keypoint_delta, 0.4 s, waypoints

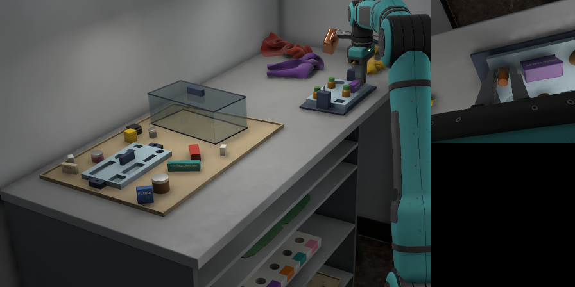R 440 694 1983, 0 100 0, -56 0 -83, 23. Base. Camera 735, -2 41 91, 100 6 0

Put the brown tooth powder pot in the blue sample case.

R500450500500500500500500500 B500500500
